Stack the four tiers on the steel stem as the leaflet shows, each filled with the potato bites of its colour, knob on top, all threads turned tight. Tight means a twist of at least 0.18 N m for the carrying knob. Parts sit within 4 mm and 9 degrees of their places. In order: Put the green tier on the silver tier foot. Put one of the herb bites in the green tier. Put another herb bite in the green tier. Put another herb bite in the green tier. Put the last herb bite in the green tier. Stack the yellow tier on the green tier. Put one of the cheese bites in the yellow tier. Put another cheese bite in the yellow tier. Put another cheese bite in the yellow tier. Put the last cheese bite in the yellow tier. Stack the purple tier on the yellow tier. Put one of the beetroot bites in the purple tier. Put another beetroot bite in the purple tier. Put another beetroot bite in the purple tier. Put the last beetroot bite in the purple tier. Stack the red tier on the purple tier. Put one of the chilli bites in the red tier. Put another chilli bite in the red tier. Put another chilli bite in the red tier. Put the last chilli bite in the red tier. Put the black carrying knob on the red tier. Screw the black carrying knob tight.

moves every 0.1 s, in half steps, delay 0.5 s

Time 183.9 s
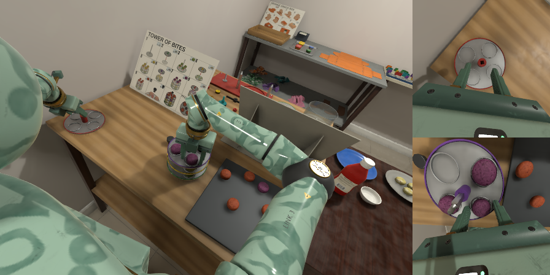C544 R510627351500600500596500472052e563572302 L396636403505587550599500489046e335578333

R547466493497494501500
R576480488496492500500
R594498488497490501500
R599514486497488501500
R601522485496488500500
R601522485496488500497
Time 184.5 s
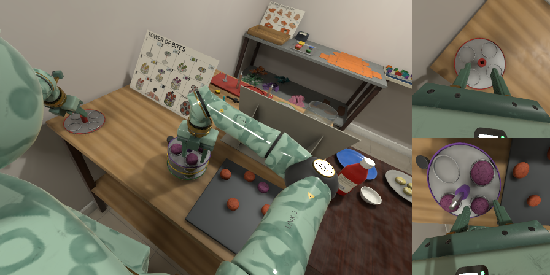C544 R513622351500600500596500473052e565568299 L396636403505586550599500489046e335578333

R602524487496490500500
R601524487496490498500
R601524485498488499500
R601524485498488499500
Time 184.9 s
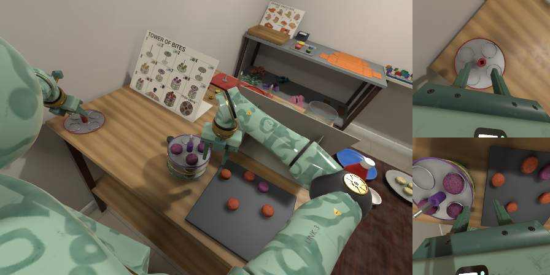C544 R531622349499600498598500479052e573568291 L396636403505586550599500488046e335578333

R594528486496490500500
R585534488496492498500
R561536492498494499500
R536532494
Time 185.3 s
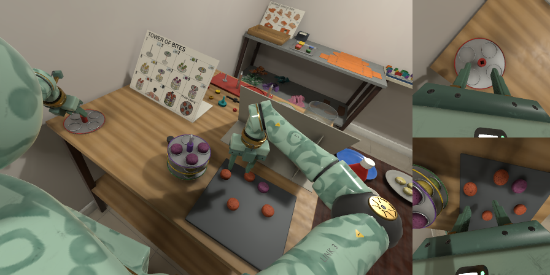C544 R555628345499600494599500489049e580569279 L396636403505587550599500488046e335578333

R514518498501498498500
R503506499
hold
hold
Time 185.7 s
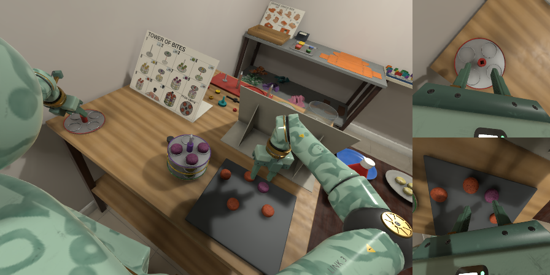C544 R575635342500600491600500496049e582571276 L396636403505587550599500489046e335578333

hold
hold
hold
R498498499
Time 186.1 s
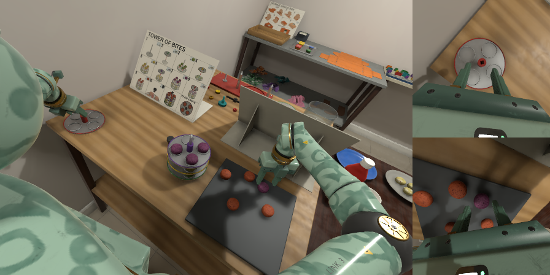C544 R578638342500600491600500498049e582572276 L396636403505586550599500489046e335578333

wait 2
R501514498500500500497
R502528496500500500496
R502534496
R501530498
R500520500
hold
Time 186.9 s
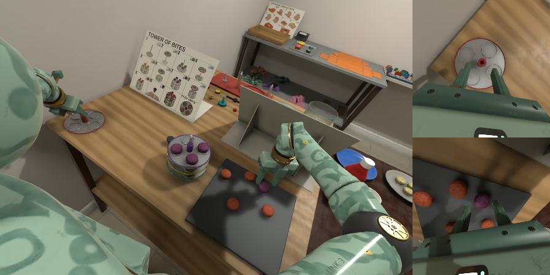C544 R578639342500600491600500497046e582573276 L396636403505586550599500489046e335578333

hold
R501500498500500500497
R501500498500500500496
hold
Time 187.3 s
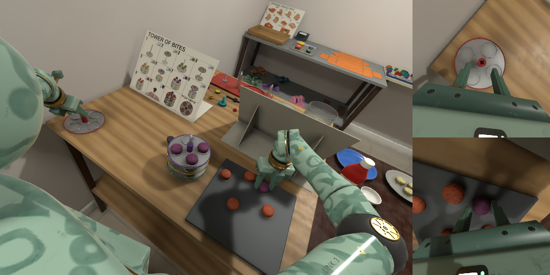C544 R578646342500600491600500498045e582575276 L396636403505587550599500489046e335578333

R500498500500500500497
hold
hold
hold
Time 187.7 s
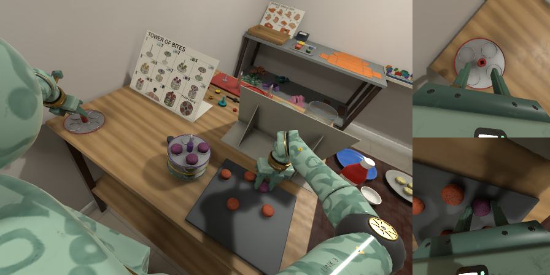C544 R578646342500600491600500497041e582576276 L396636403505586550599500489046e335578333

hold
R496478500
R489456504
R472436514
R450430528
R429438540
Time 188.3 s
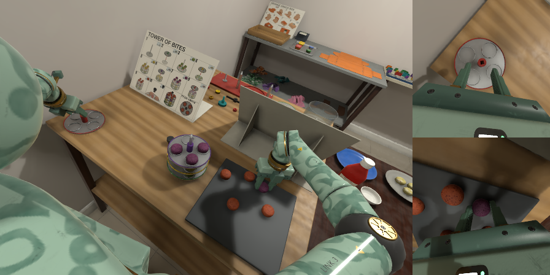C544 R578646342500600491600500498039e582576276 L396636403505587550599500489046e335578333

R414454549
R408464553
R405468553
R406468552
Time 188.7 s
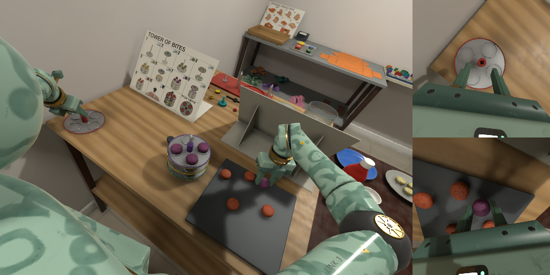C544 R575638343500600491600500497039e582572277 L396636403505586550599500489046e335578333

R404468551
R404468551
R404470551
R403474548
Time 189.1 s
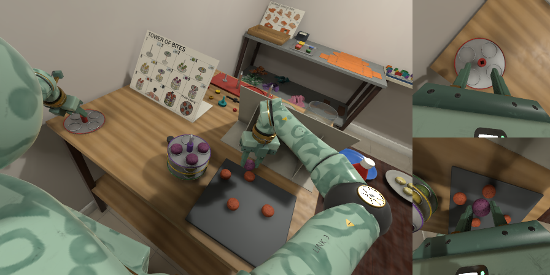C544 R556626355500600491600500497039e572566292 L396636403505587550599501489046e335578333

R399480542
R397492528
R404506513
R432522504
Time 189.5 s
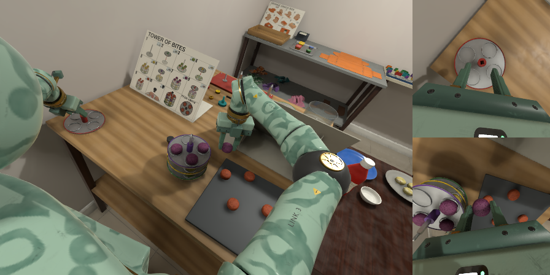C544 R538620365500600491600500497039e562564302 L396636403505587550599501489046e335578333

R462530500
R485522500
R496508498
hold
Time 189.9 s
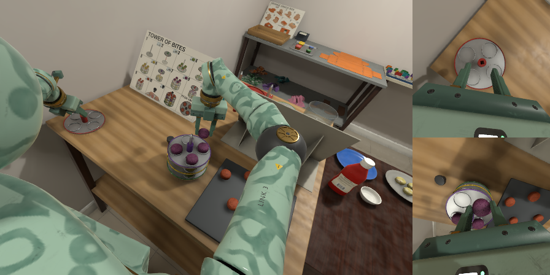C544 R513617374500600491600500497039e542563314 L396636403505587550599500489046e335578333

hold
hold
hold
hold
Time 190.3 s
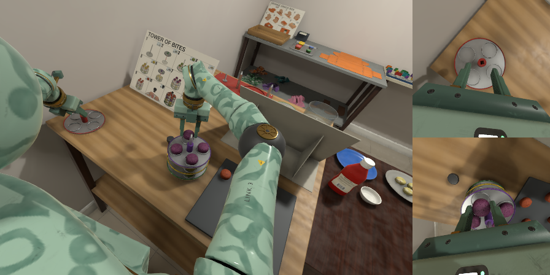C544 R506622375500600491600500497039e540565316 L396636403505587550599500489046e335578333

R503498499
hold
R501500498
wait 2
R500506500
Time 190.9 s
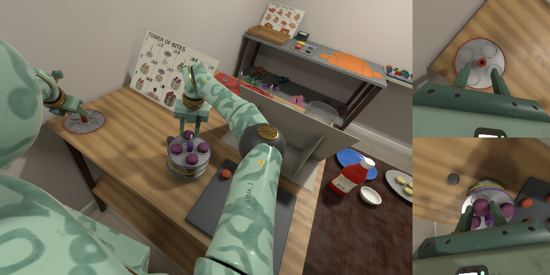C544 R506622375500600491600500497039e540565316 L396636403505587550599500489046e335578333

R499516502
R499518502
R500516500
R501510498
R501504498500500500513
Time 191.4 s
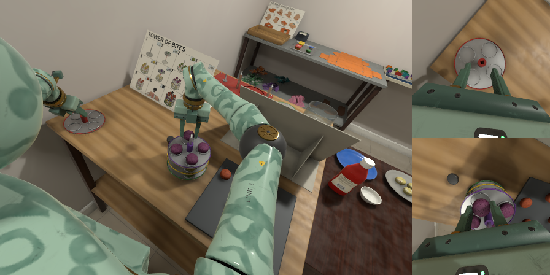C544 R506622375500600491600500497039e540566316 L396636403505587550599500489046e335578333

hold
hold
hold
hold
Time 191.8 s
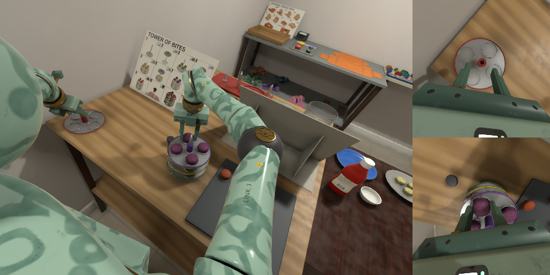C544 R506626375500600491600500498039e540568316 L396636403505587550599500489046e335578333

hold
R501482498 L500510504
R507462499 L501520512
R531450499 L503530517
R555454494502500501497 L504534520
R574474479504500500500 L505530518e513504515
R581498458 L503522512
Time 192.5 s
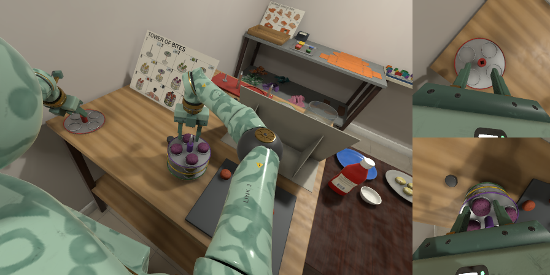C544 R506626375500600491600500498052e540568316 L396636403505587550599500489046e335578333

R573516437503500499500e588514446 L501510507
R559524424502500501500e588524437 L499506502500500500466
R548528419502500501500 L500500500
R543530414502500501500
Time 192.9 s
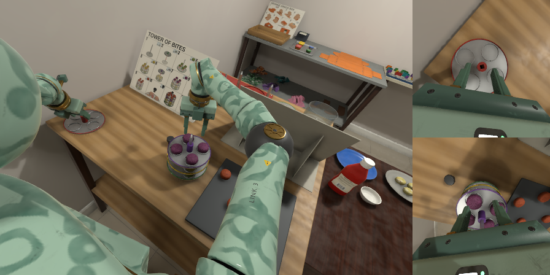C544 R514617374500600493600500497049e548562312 L396644407505587550599500489046e339580336

R544530413503500499500
R544530413
R544532413502500501500
R543532414502500501500
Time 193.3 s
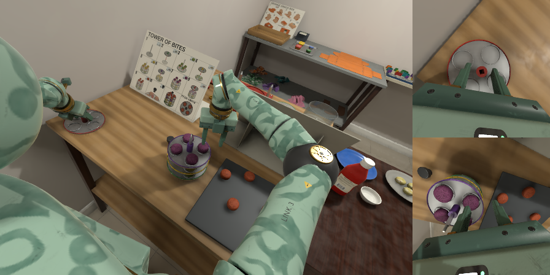C544 R529620361500600495600500498049e566566298 L396646409505587550599500489022e339581337

R540536417
R535540428500500500500
R525540450
R513534471500500500500
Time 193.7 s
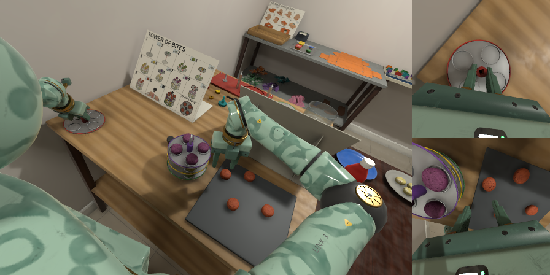C544 R537626344500600498600500498049e577569285 L396646408506587550599500488021e339581337

R506518487
hold
hold
hold
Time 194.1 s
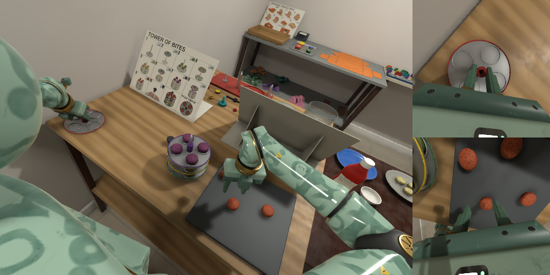C544 R547635326500600500600500498049e586574265 L396646408506587550599500488021e339581337

hold
L509480495500502500500
L522460490500504500500
L544446481500510500500
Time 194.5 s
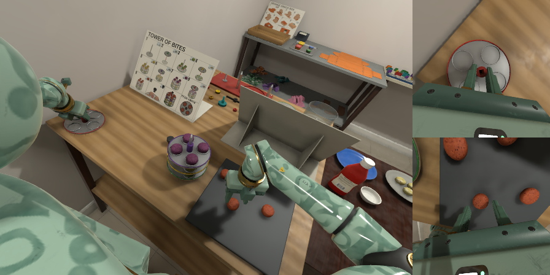C544 R548638323500600500600500498049e587575263 L396646408505587550599500489021e339581337

L568440472500516500500
L584442466500520500500
L594444464500522500500
L596446463500522500500
L596448463500522500500
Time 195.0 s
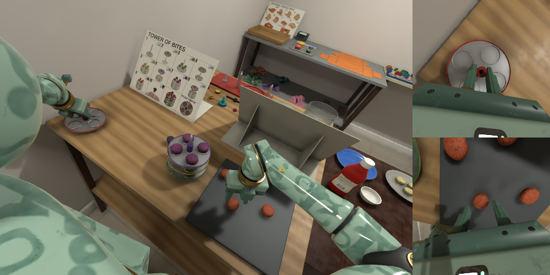C544 R548638323500600499600500498049e587575263 L400641407507587550599500486021e339580337

L594450462500524500500e552482541
L597448461500524500500
L595450460500522500500
L595450460500522500500
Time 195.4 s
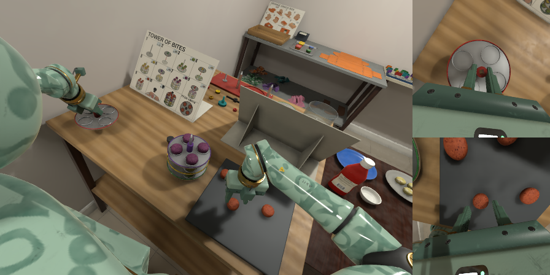C544 R548638323500600499600500498049e587575263 L418628400514587548596500472021e344578342

L594450462500524500500
L595450460500524500500
L598454459501522498500
L601460458501524498500
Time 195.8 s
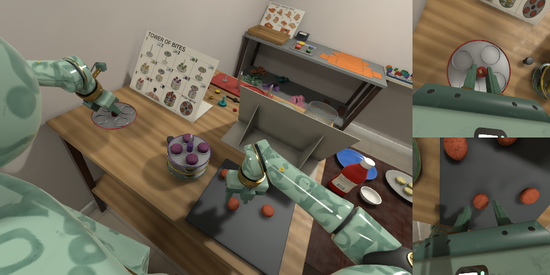C544 R548638323500600499600500498049e586575263 L442616391523587545589501454021e358574354

L601468458500524500500
L601476458500524500500
L603484457501524498500
L604490455499526497500
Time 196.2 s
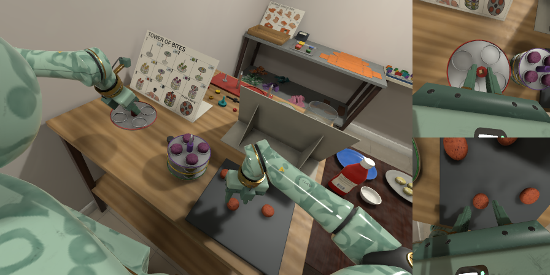C544 R548638323500600499600500498049e587575263 L460607383529587541581501441021e370570359

L601496456499526497500
L595502460501524498500
L574504468501518498500
L552506478501512498500
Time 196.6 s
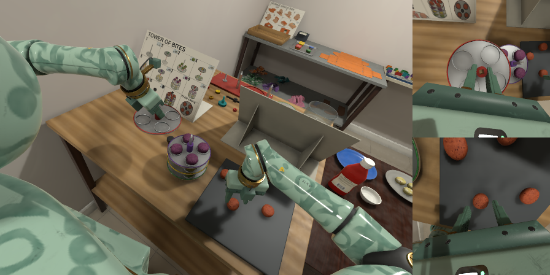C544 R548638323500600499600500498049e587575263 L482602374535587535569501427021e389565364

R498500499 L525502489501506498500
L506500496
hold
hold
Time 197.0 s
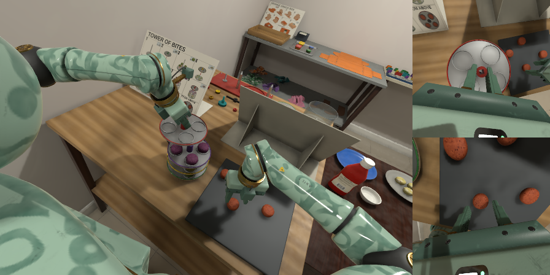C544 R548638323500600499600500498049e587575263 L503601365541587527555500416021e409566363

hold
L500508500
L498516499
L498518499
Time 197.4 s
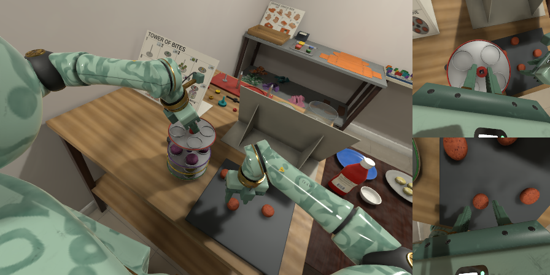C544 R548639323500600499600500498049e587575263 L508602363543587526551500414021e415567362

L498518499
L499520497
L498522499
L498528499
L498534499
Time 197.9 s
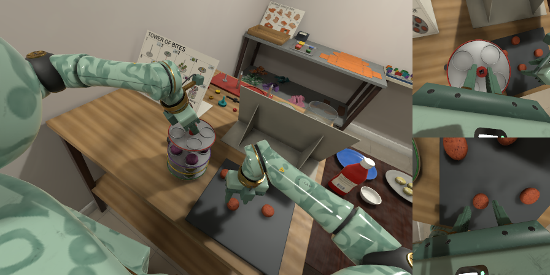C544 R548639323500600499600500498049e587575263 L508604363543587526551500414021e415569362

L500530500
L500522500
L499510497
L498504499500500500525
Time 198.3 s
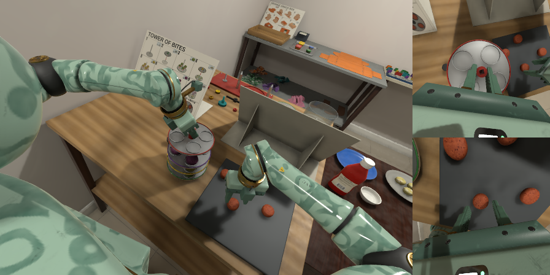C544 R548639323500600499600500498049e587575263 L508609363543587526551500414021e415572362

hold
hold
L501500498
hold
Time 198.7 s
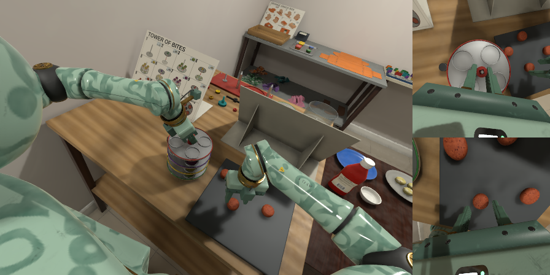C544 R548639323500600499600500498049e587575263 L508615363543587526551500414021e414576362

hold
hold
R499514502500500500497 L489482495
R499528502 L476466491499498502500
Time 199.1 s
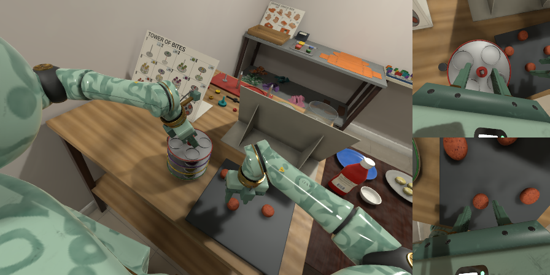C544 R548639323500600499600500498049e587575263 L508616363543587526551500414046e414576362

R497532501 L454450494498494504500
R498530499503500499500 L435446503495490506500
R498518499 L416456516492486512500
R498506499500500500497 L403472530489480515500
R500500500500500500496 L398486539488476517500
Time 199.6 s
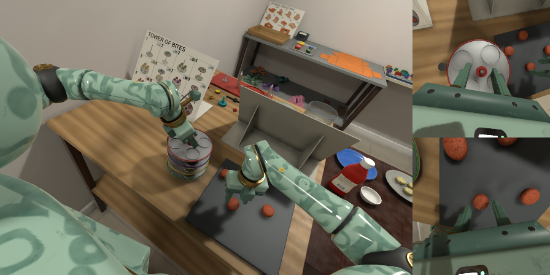C544 R548641324500600499600500498046e586576264 L507614363543587526552500414046e412574363

L398496546485476518500
R501500498500500500497 L400500547484476517500
L400502547484474517500
L398500546484474517500
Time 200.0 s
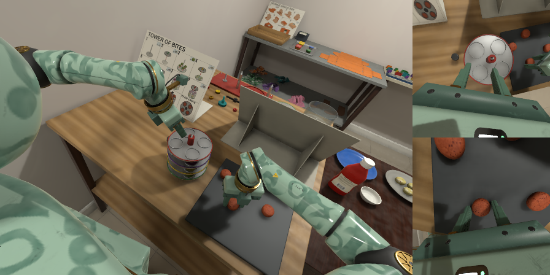C544 R548646324500600500600500498043e586578264 L492604365535590526559500419046e400564364

R500498500500500500497 L399500544483474514500
L400500545483474514500
R498498499500500500496 L401502543483474514503
R498500499500500500509 L407506541482476511500
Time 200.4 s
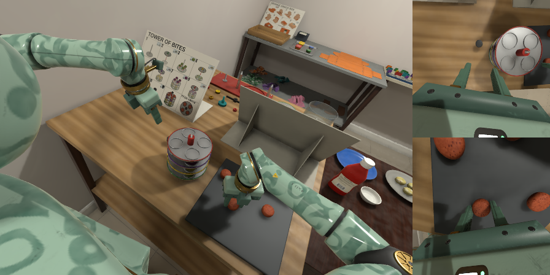C544 R548646324500600500600500498040e586578264 L470603374521596520572499431046e386561363

R500500500500500500509 L415512538482478510500
L437522528488484508500
L464528517493490506503
L484520506
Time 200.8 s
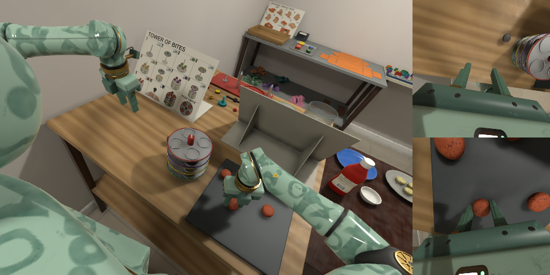C544 R548646324500600500600500498038e586578264 L449604384508599511584499446046e375559360

hold
hold
hold
hold
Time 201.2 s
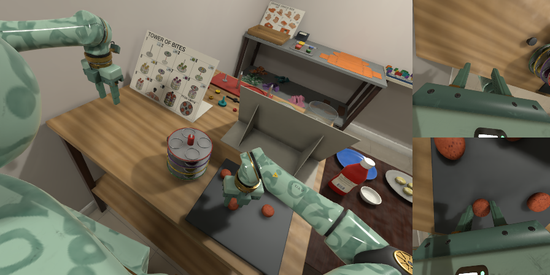C544 R548646324500600500600500498038e586578264 L434607391501600501590499457049e370560358

R498478499 L500498500500464500500
R492456503 L500498500500426500500
R481434513 L499498497500412500500e500472496
R467418524 L499498497500410500500
R450418537 L500498500500410500500
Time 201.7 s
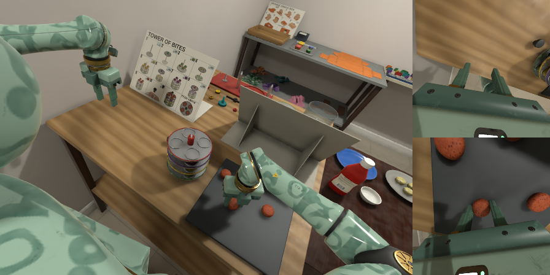C544 R548646324500600500600500498039e586578264 L432609392500600500591500459049e369562358

R439424547 L500498500502418501500
R430432552 L498500499502448501500
R429436554
R427438555
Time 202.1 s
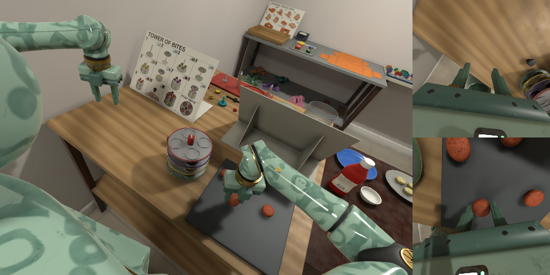C544 R545636326500600500600500498039e585573268 L432609392500600500599500510049e369557357

R425442554
R424458551
R426478546
R448508531
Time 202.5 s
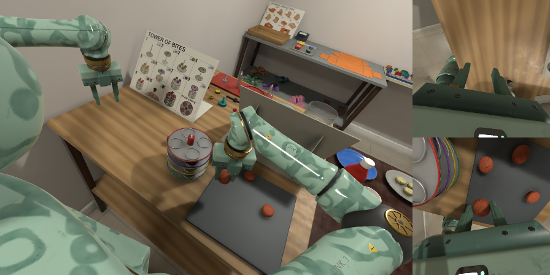C544 R532620336500600500600500498039e577566284 L432609392499600500583500555049e369554357

R474528514
R492526503
hold
hold
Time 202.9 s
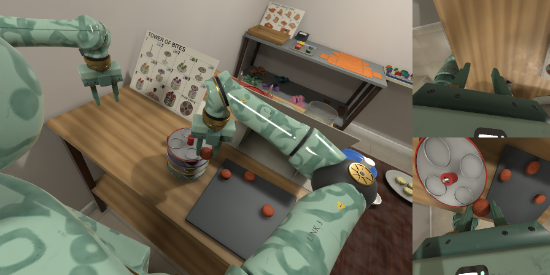C544 R515609348500600499600500498039e565560299 L432609392499600500583500555049e369554357

hold
hold
hold
R498508499
